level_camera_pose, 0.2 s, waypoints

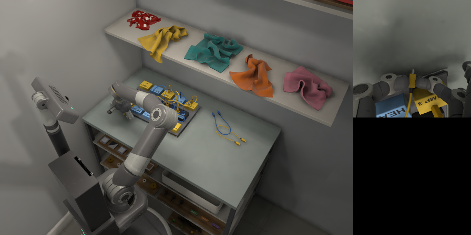R -306 1369 1271, -1 96 29, -64 -23 73, 6, tips 0 -16 156, 30 105 171, 0 14 159, -30 107 170. Base. Camera 1381, 0 74 67, 100 0 0
R424842568499596529436477573006t500500500i500500500m500500500r500500500 B500500500

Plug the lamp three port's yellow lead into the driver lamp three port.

R423839567500596529436478573000t500510494i500492504m500479488r500492504
